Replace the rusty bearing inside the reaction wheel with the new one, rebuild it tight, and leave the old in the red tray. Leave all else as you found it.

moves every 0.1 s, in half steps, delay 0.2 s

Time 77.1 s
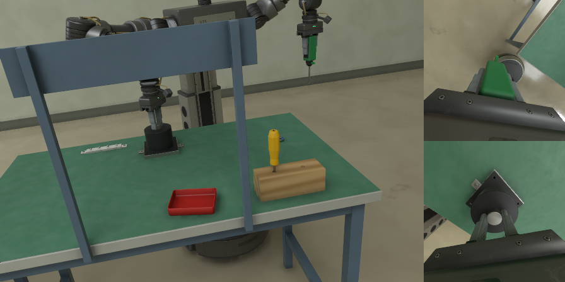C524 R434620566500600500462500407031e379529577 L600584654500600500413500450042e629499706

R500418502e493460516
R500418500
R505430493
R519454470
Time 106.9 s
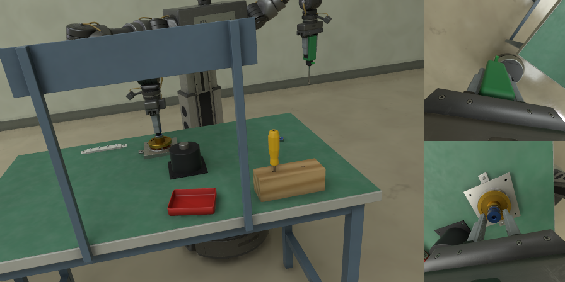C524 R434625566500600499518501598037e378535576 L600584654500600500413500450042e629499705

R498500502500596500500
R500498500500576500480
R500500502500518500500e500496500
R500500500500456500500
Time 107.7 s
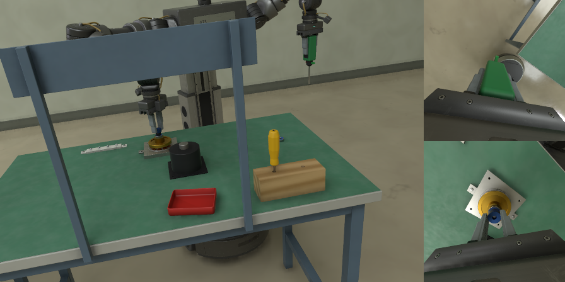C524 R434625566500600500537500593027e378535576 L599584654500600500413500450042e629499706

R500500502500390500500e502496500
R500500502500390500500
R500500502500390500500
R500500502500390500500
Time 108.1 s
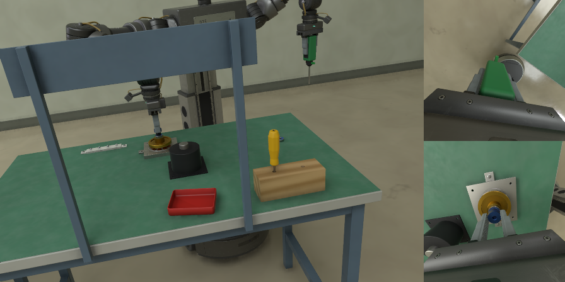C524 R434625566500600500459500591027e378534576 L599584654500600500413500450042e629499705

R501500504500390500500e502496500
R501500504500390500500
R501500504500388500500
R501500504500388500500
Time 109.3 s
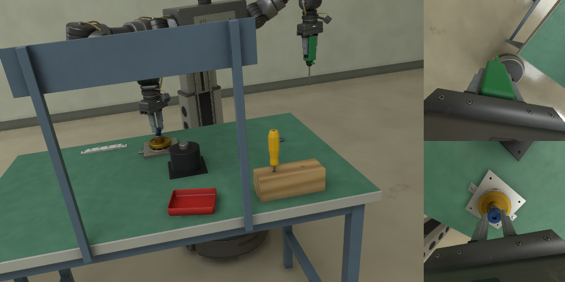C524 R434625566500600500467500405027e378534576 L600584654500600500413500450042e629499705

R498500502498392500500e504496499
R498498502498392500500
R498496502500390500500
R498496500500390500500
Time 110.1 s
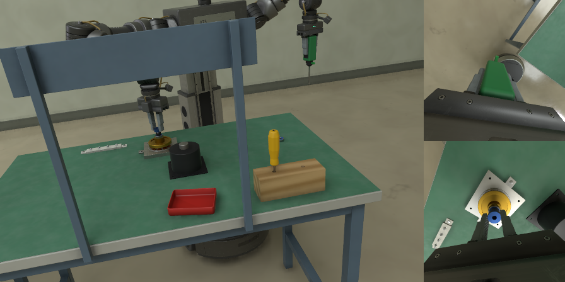C524 R434624566501600500592499460027e378533577 L599584654500600500413500450042e629499706

R500500500
hold
R500496500
R500482500
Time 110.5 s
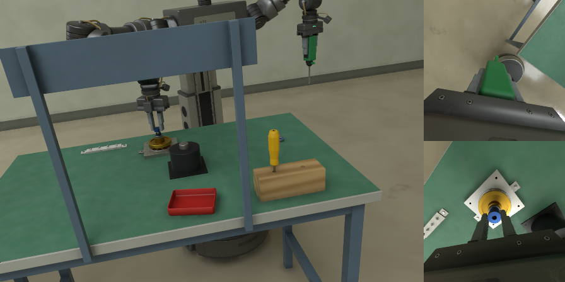C524 R434624566500600500595500467027e379533577 L600584654500600500413500450042e629499706

R499468496500504500500
R493468475500516500500
R487478450500528500500
R479496420500540500500
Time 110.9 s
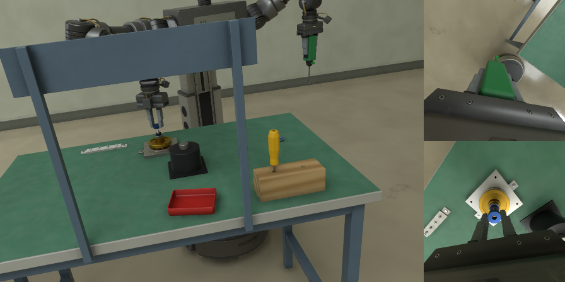C524 R433619564500600500593500463027e378531578 L600584654500600500413500450042e629499706

R474516403500548500500
R474532399500550500500
R476544403498550500500
R481562416498550500500e536518473
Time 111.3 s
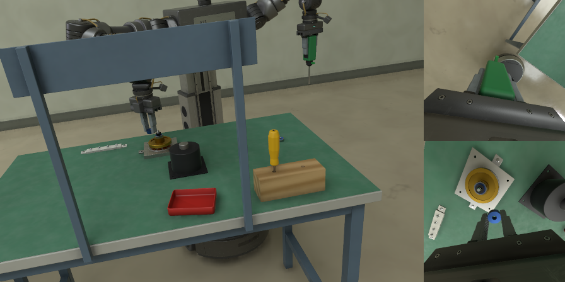C524 R429621546500600501577500436027e380532576 L599584654500600500413500450042e629499706

R484578434498550500500
R489582459496542501500
R494578481498530500500
R497556494498516500500
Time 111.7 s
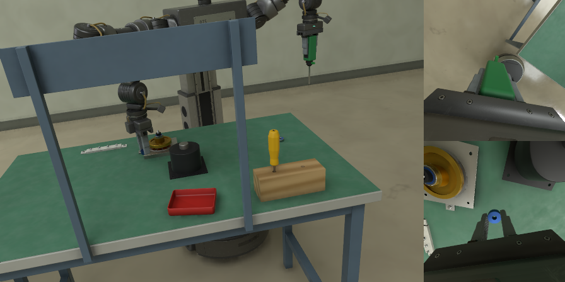C524 R425636532500600501550500414027e387538570 L600584654500600500413500450042e629499706

R500532500
R500512502
R500504502500500500519
hold
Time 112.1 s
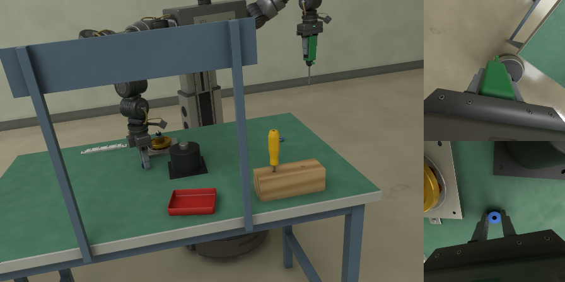C524 R425644531500600500544500410027e389542569 L599584654500600500413500450042e629499706

hold
hold
hold
hold
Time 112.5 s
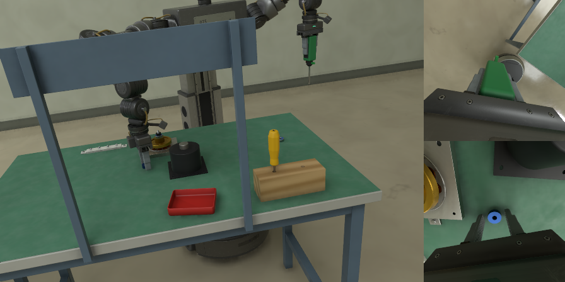C524 R425644531500600500544500410046e389542569 L600584654500600500413500450042e629499706

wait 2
R500472500
R501444504500496500503
R506418519500488500500
R509408539500482500500
R514418565500478500500
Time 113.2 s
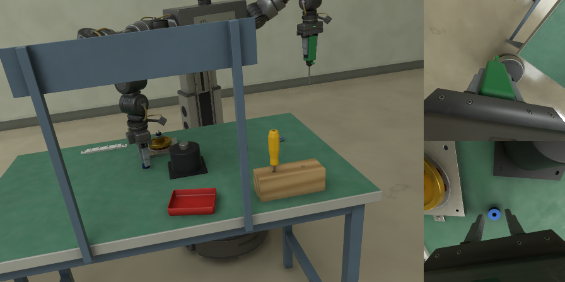C524 R425636532500600500546500411049e386538571 L600584654500600500413500450042e629499705

R520436586500476500500e466472526
R524456599500476500500e470480524
R525472603502478500500e482490515
R522490598502480502500e487494508
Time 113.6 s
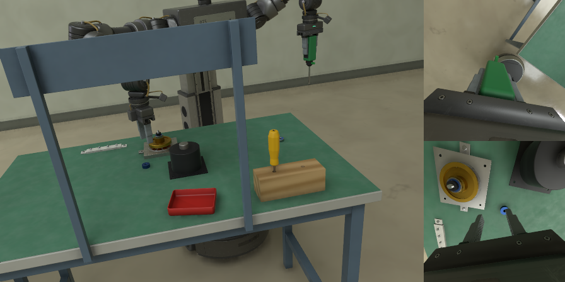C524 R429621546500600499560499420049e379532577 L599584654500600500413500450042e629499706

R519508584502482502500
R512536555502486500500
R507558525
R499558506502498500500
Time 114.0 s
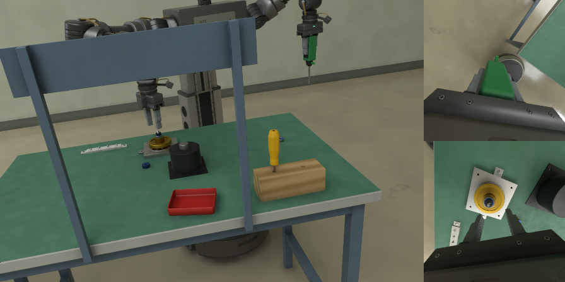C524 R433620565500600499570499429049e378532577 L600584654500600500413500450042e629499706

R498542500
R500520500
hold
hold
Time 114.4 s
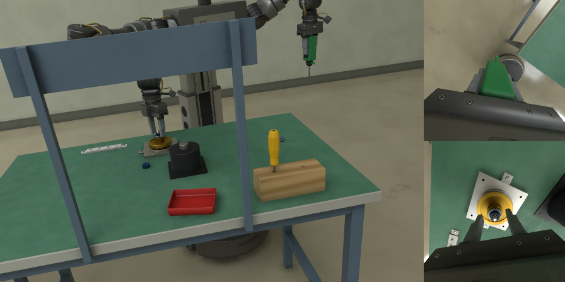C524 R433630566500600500572500430049e379536575 L599584653500600500413500450042e629499706

R500500500500500500470
hold
hold
hold
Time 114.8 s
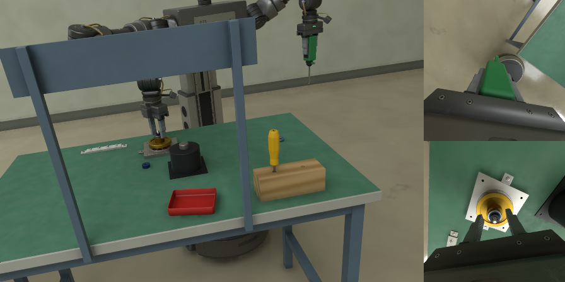C524 R434630566500600500572500430049e379536575 L600584654500600500413500450042e629499706

hold
hold
hold
hold
R498494502500546500500
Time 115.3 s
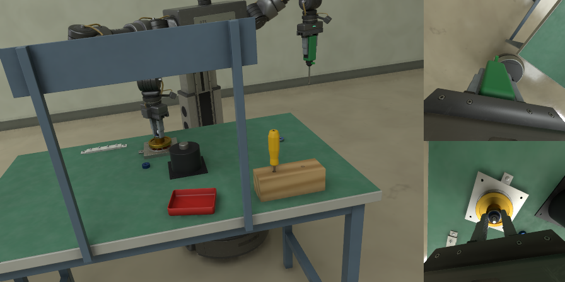C524 R434630566500600500572500430029e379536575 L600584654500600500413500450042e629499706

R498492502500592500500
R500490502500612500500e498492500
R500488502500616500500e498488500
R500488502500616500500
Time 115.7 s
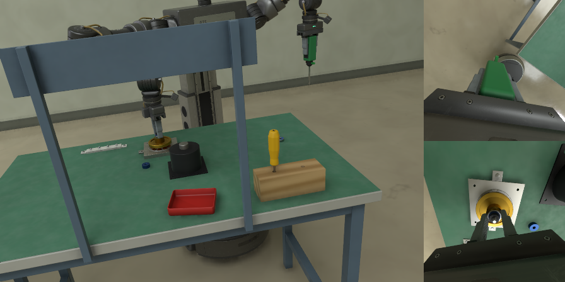C524 R434630566500600500528500404029e379537575 L600584653500600500413500450042e629499706

R500488502500614500500
R500486502500616500500
R500486502498616500500e498496502
R500486502498616500500e500490502
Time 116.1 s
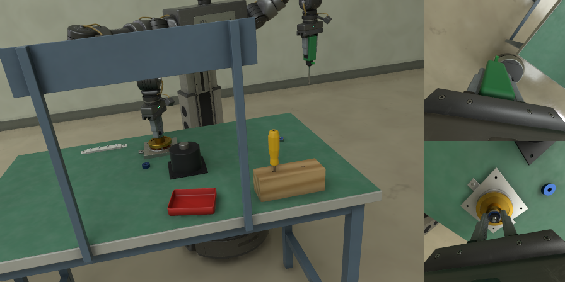C524 R434629566500600500448500415029e379537576 L599584653500600500413500450042e629499705

R500486502500614500500e498494502
R500486502500614500500e496494501
R500486502500616500500e496494501
R500488502500616500500e498496502
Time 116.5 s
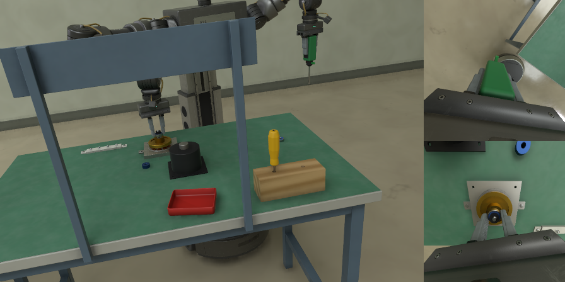C524 R434628566500600500402500481029e379536576 L599584653500600500413500450042e629499706

R500488502500616500500e496498503
R500488502500614500500e496498503
R500486502500614500500e498496502
R498488502500614500500e498496502
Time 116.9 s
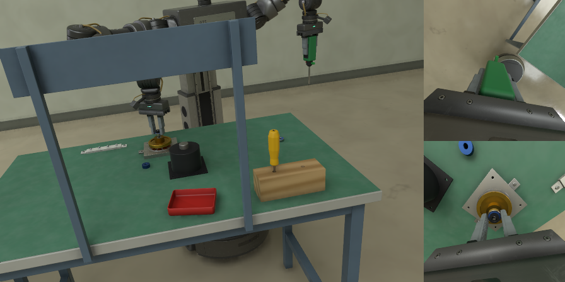C524 R434627566500600500420500560029e378536576 L599584653500600500413500450042e629499706

R500486502500616500500
R500488502500616500500
R498490502500608500500
R498496502500570500500
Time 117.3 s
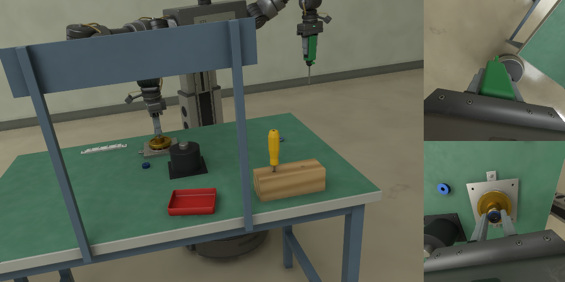C524 R434626566500600500491501600029e378536576 L599584654500600500413500450042e629499706

hold
hold
hold
R498476500
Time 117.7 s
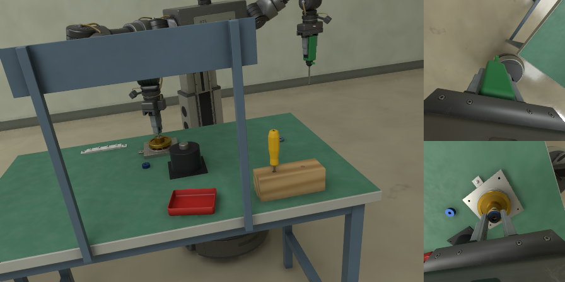C524 R434625566500600499521501598029e378536577 L599584654500600500413500450042e629499706

R496456499
R481456487
R460472473e474494523
R437494455e463508531
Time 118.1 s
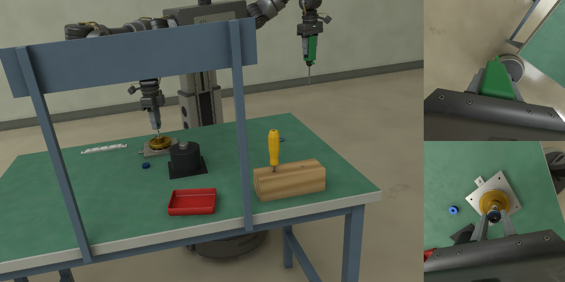C524 R432619565500600499521501598029e376534578 L600584654500600500413500450042e629499706

R421514443e459518534
R414532438e463524531
R416544440
R430562450
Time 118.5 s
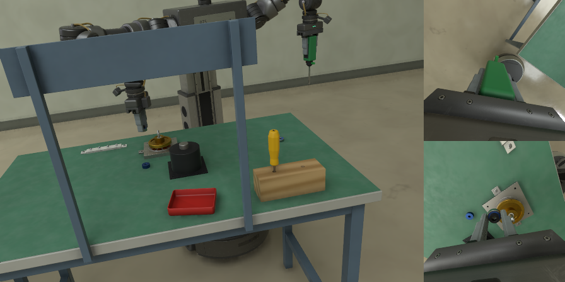C524 R417621554501600500521500598029e368537585 L599584654500600500413500450042e629499706

R444576461
R463582474
R481576485
R495554495
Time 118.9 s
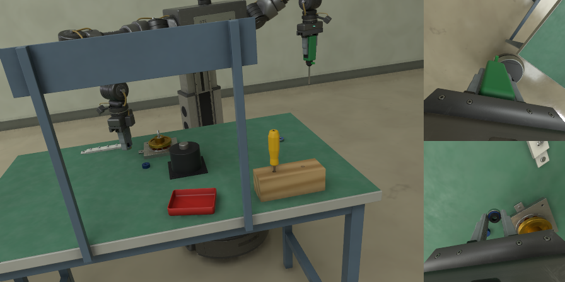C524 R405635546500600500521500598029e366542586 L600584654500600500413500450042e629499706

R500532500
R500514502
R500504502500500500520
hold
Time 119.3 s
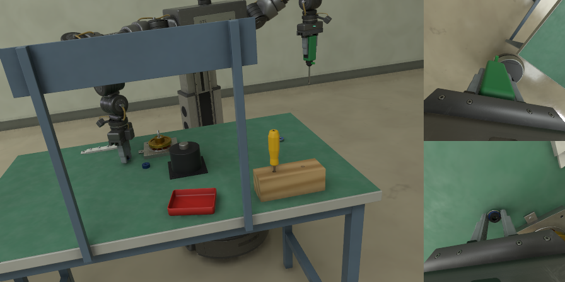C524 R404643545500600499521501598029e368544584 L600584654500600500413500450042e629499706

hold
hold
hold
hold
